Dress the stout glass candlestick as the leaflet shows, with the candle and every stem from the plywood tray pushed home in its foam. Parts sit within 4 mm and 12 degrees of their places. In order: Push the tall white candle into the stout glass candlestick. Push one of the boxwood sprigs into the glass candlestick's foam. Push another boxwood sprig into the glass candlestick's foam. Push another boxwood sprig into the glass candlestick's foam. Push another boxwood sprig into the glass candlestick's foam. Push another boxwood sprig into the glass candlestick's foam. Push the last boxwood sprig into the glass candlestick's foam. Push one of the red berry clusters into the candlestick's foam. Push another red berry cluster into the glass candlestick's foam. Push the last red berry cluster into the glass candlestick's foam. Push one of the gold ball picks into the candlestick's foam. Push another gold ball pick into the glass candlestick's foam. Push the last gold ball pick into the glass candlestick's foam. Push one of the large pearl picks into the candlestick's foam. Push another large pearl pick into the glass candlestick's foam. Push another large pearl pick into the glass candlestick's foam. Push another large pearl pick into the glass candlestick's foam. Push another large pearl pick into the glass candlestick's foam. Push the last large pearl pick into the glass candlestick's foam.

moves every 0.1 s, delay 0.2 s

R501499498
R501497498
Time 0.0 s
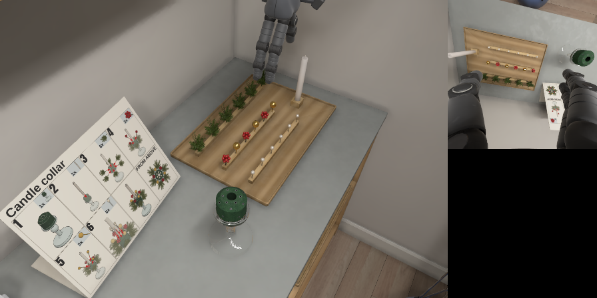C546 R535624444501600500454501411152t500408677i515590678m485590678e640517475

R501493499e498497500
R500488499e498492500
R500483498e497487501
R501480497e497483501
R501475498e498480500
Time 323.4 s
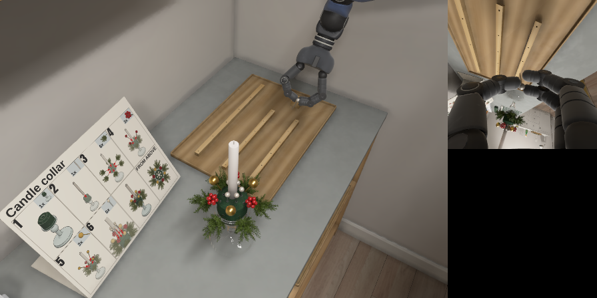C546 R559686471469587461593519468003t500485658i515509659m485513660e660561432

R471479462503474500500e461488505
R471480463504474500500e458490504
R471481464505473500500
R471481463505473500500
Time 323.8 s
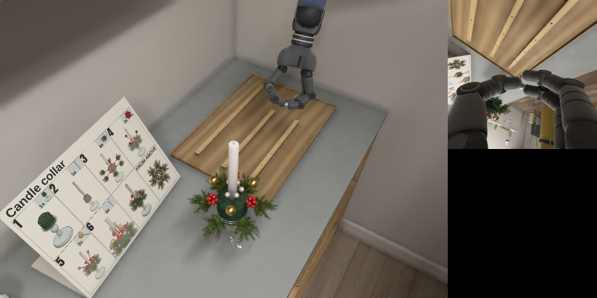C546 R547677455483589457598521504003t500485658i515509659m485513660e648554435

R472485462505473500500
R472483464506473500500
R472484464506473499500e449477497
R472485464506473499500e446471494
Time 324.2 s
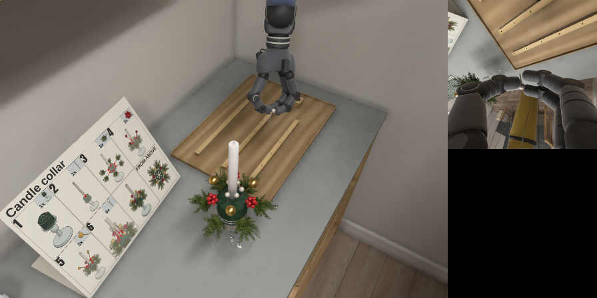C546 R535670441499592461588520543003t500485658i515509659m485513660e633549436

R472484464507473499500e446473491
R474485465508473498500
R473486465508474498500e445475486
R472488465507474497500e440470481
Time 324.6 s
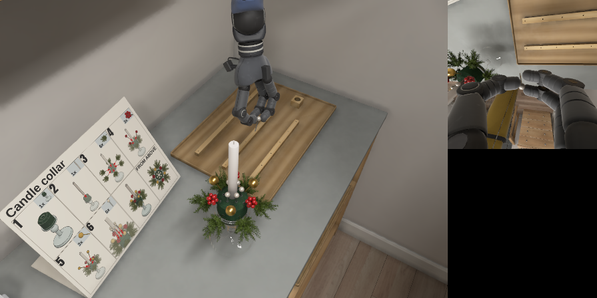C546 R523664427514595473564513576003t500485658i515509659m485513660e613538434

R471487465508475497500e440474478
R470487464508476497500m500496498e443480476
R470488462508476497500
R468489459508477496500
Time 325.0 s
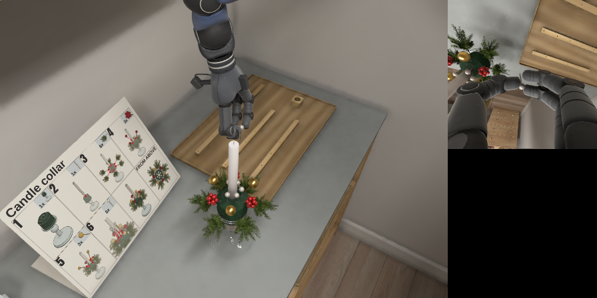C546 R511659413524597491531501595003t500485658i515509659m485513660e589525427

R467491454508479496500
R469493450508481496500
R474497448507483496500e443494459
R485503454505487497500e452488460
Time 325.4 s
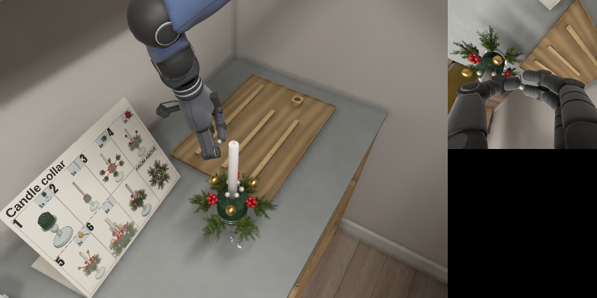C546 R496655397529595511498489599003t500485658i515509659m485512660e564519414

R497508464504492498500e466490469
R509513476502495499500e482502485
R517517485501497499500
R519518494
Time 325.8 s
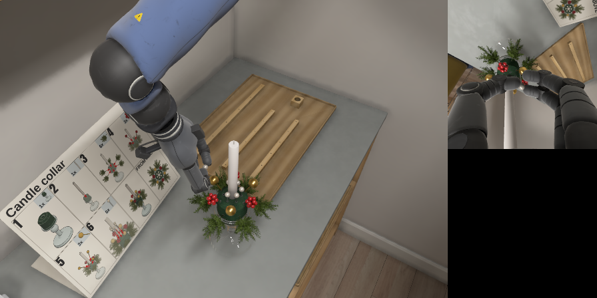C546 R491658379531592523480482596003t500485658i515509659m485512660e544514399

R517515497
R510508498
hold
R500498497
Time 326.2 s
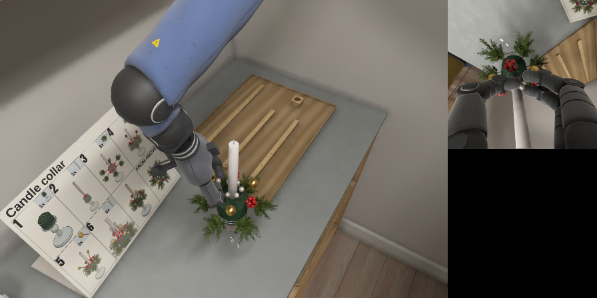C546 R498665377531592524478482596003t500485658i515509659m485512660e544517399

hold
hold
R501500499499499500500
R501502498499498499500
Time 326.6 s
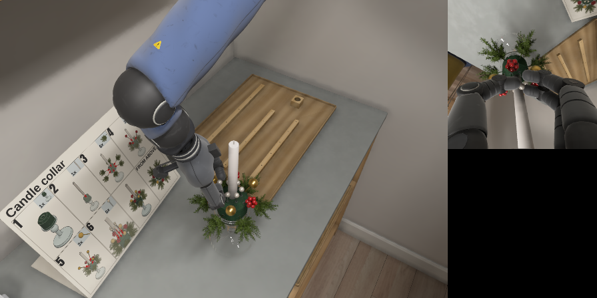C546 R498665377531592524478482596003t500485658i515509659m485512660e544518400

R501502497499498499500
R501501497500498499500
R502501498
R502501498
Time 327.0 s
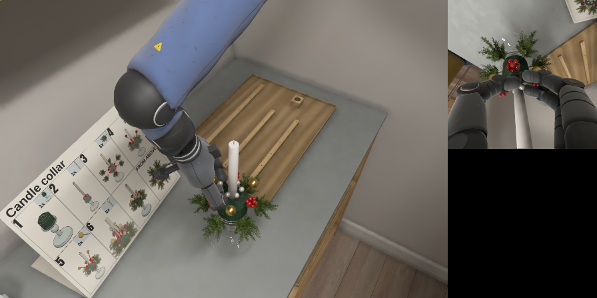C546 R498666377531592524476484596003t500485658i515509659m485512660e544519400

R502501499
R502501500
R503501500
R502501499
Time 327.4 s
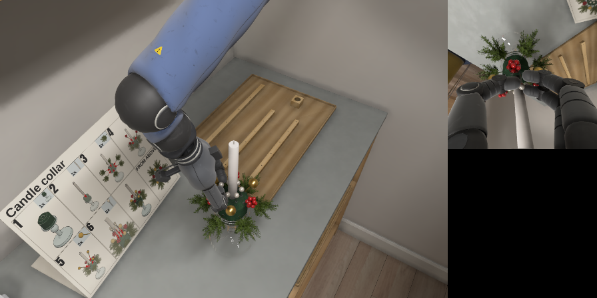C546 R499667377532592524475483595003t500485658i515509659m485512660e543519400

R501501499
R500501499
R500501498
R501501498
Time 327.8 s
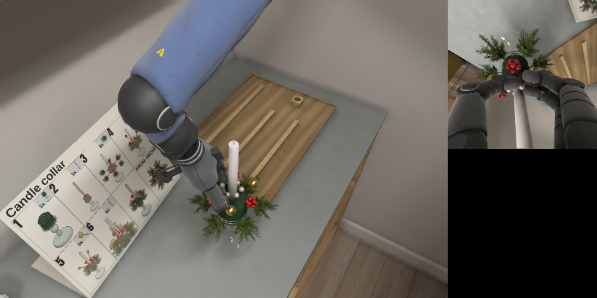C546 R500668377532592524475483595003t500485658i515509659m485512660e544520400

hold
hold
Rt500501500
hold
hold
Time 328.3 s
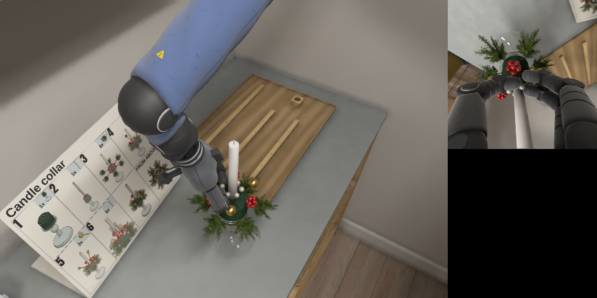C546 R500669377532592524475483595003t500485658i515509659m485512660e543521400

Rm500498499
Rt500501500m500499500
Rt500499500i500501500m500501500
Rt500497500i500503500m500502500
Rt500496500i500504500m500503500
hold
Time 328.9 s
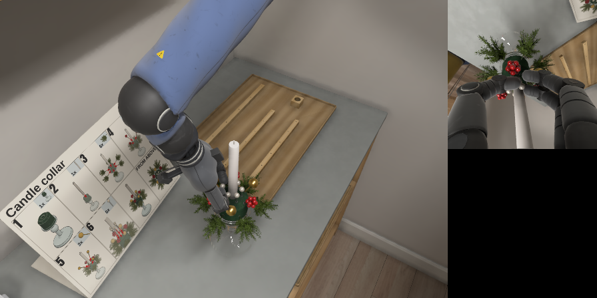C546 R500669377532592524475484595003t500485658i515509659m485513661e543521400

hold
Rt500497501
hold
Rt500497501
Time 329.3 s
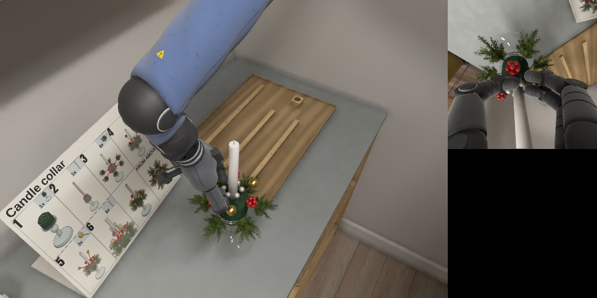C546 R500669377532592524475484595009t500483658i515513659m485516661e543521400

hold
hold
R499499499t500498501
R498498499
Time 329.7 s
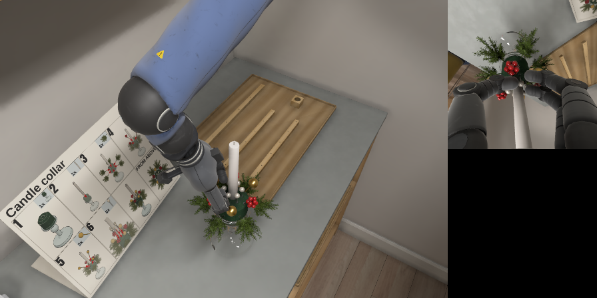C546 R500669377532592524475483595011t500481658i515513659m485516661e543521400

R498495498498502501500t500500501i500502500
R499492497496505503500t500502500
R499492494493510505500i500502500
R499493491490513507500i500502500m500500499
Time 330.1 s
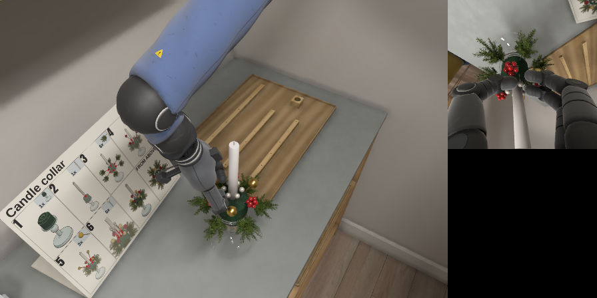C546 R499669377532592523476484596012t500480659i515513659m485516661e544520400

R499496492490512506500t500501500
R499500493493508505500i500501501
R499504494496504503500
R499505495
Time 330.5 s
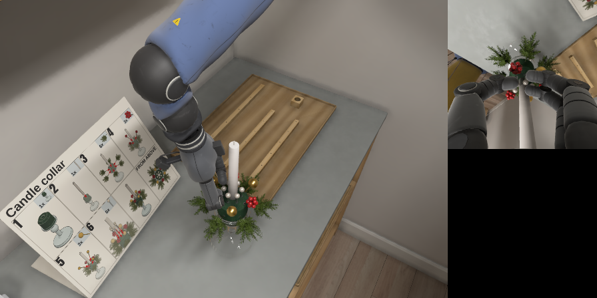C546 R498667374526596507493495600011t500482659i515515659m485516660e555522409

R500504497500501500500
R501502498
hold
Rm500501501
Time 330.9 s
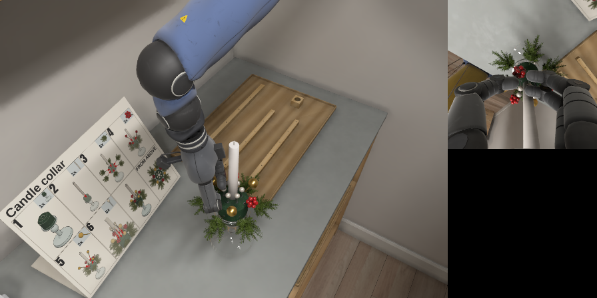C546 R498669373524597503497498600011t500482658i515516660m485516659e558524411

hold
hold
R502497500497498503500
R502494500494497505500
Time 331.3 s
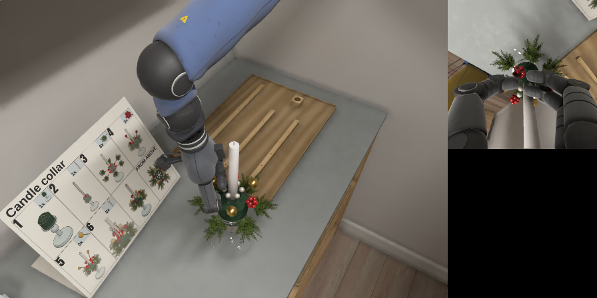C546 R498669373524597503497498600011t500482658i515516660m485516659e558524411

R503493501492497506500
R502494500492497506500
R501497499495498504500e517502510
R500501498
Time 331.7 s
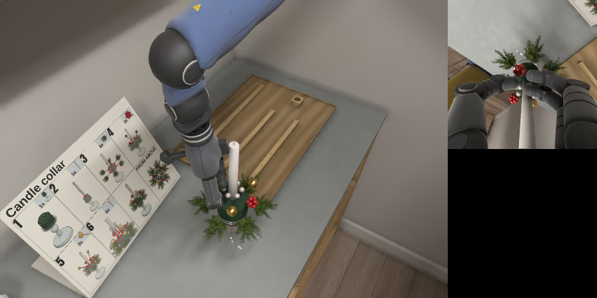C546 R498667373518598497494505600012t500482659i515516660m485516660e566524416

R499503498
R499503498
hold
hold
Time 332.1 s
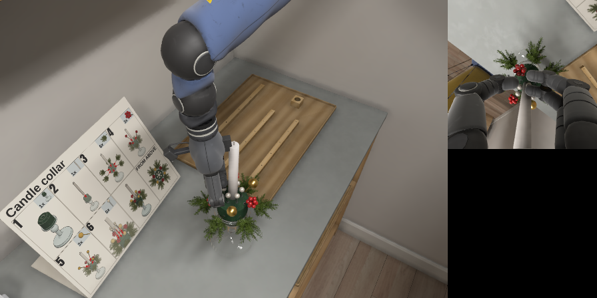C546 R498668373515599493492509599011t500482659i515516660m485516660e569525418

hold
hold
R500491499
R499481501
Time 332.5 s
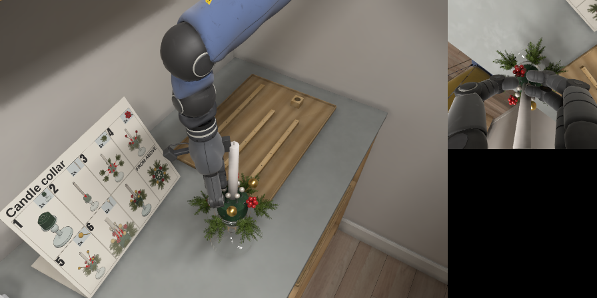C546 R498668373515599493492509599011t500482659i515516660m485516659e569525418

R495476511
R491476523
R490477537
R492478547501500500500e509485501
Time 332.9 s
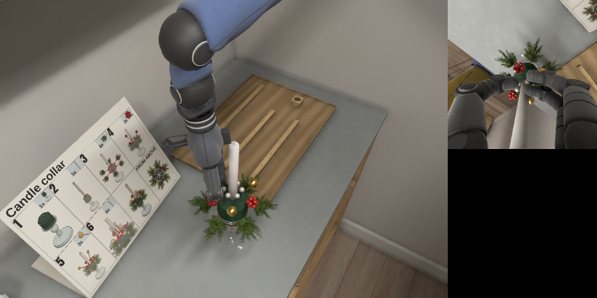C546 R497662375515599493492509599012t500482659i515516660m485516660e571521418

R501479551
R512482548
R526485543
R536488538
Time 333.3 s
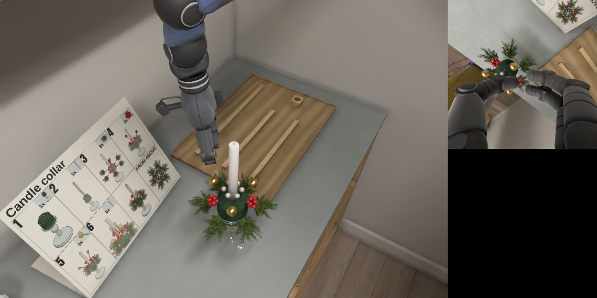C546 R495653395515599493492509599012t500482659i515516660m485516660e577515420

R544489531
R546491525500500500500
R537492518e535497509
R525493512e520497504
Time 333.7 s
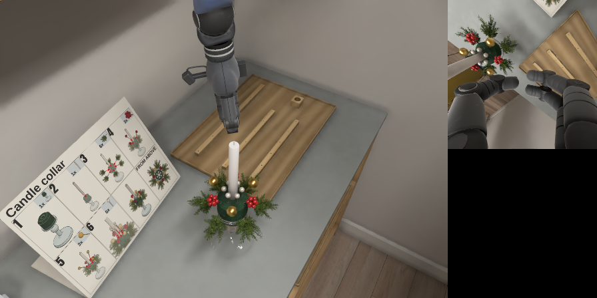C546 R509648411514599493492509599012t500482659i515516660m485516660e594512425

R510495505500500499500
R503498500
hold
hold
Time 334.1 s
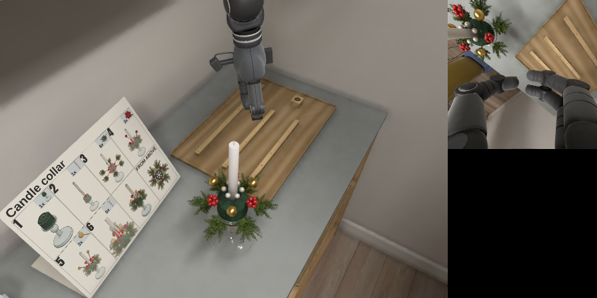C546 R521646418514599492492509599012t500482659i515516660m485516660e606510428

hold
hold
R501498499
hold
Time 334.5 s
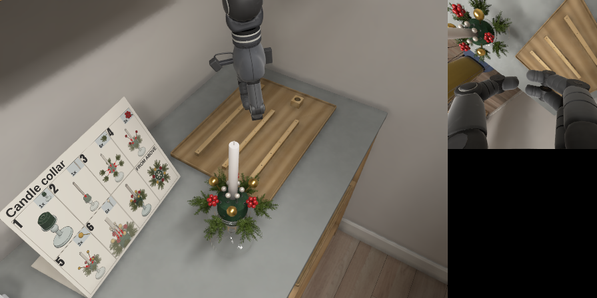C546 R521646418514599492492509599012t500482659i515516660m485516660e606510428

hold
hold
Rt500492500i500508500m500508500
R501498498t500483501i500517500m500517500
Rt500480505i500524510m500524510
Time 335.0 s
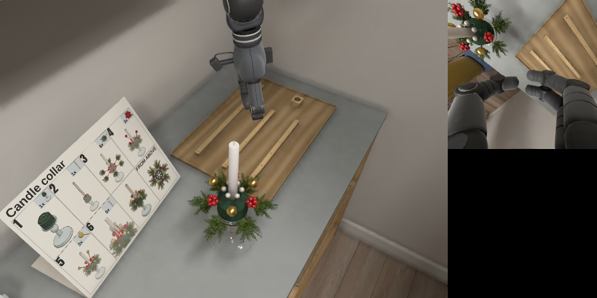C546 R521646418514599492492509599012t500482659i515516660m485516660e606510428

Rt500479514i500526517m500526517
Rt500473517i500528516m500528516
Rt500470513i500528509m500527509
Rt500470505i500526502m500526502
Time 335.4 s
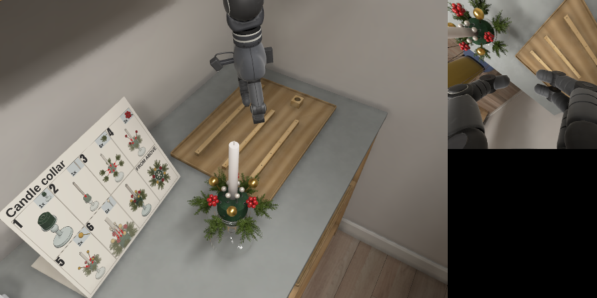C546 R521646418514599492492509599054t500462664i515539669m485539669e606510428

Rt500472500i500528500m500527500
Rt500477500i500527499m500527499
Rt500486501i500519500m500519500
hold
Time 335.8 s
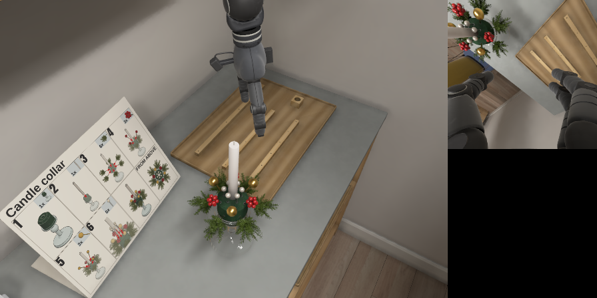C546 R521646418514599492492509599123t500426677i515572678m485572678e606510428

Rt500494499
hold
Rt500496499
hold
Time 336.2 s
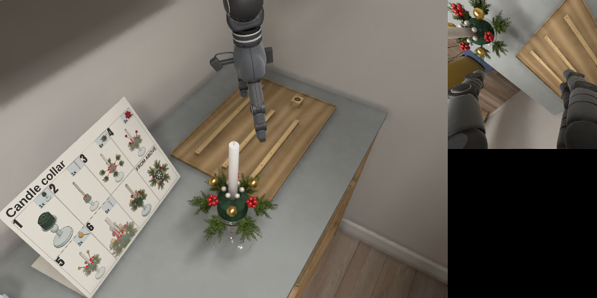C546 R521646418514599492492509599152t500412678i515591678m485591678e606510428

hold
hold
hold
hold
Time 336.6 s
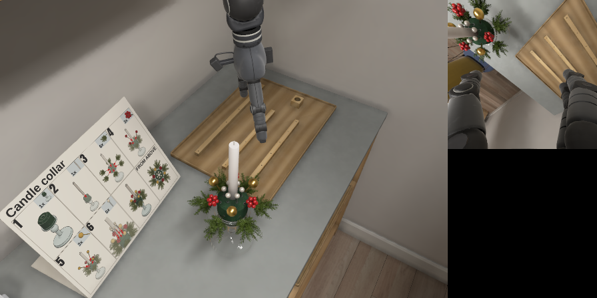C546 R521646418514599492492509599152t500407677i515591678m485591678e606510428

hold
hold
hold
hold
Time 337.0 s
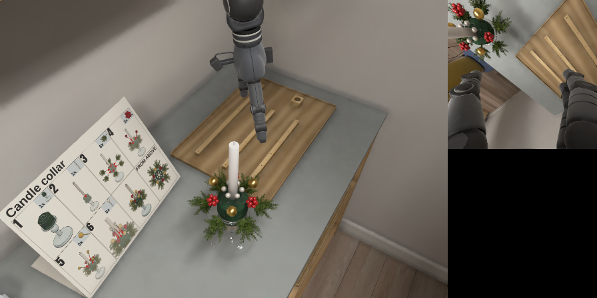C546 R521646418514599492492509599152t500407677i515591678m485591678e606510428

done
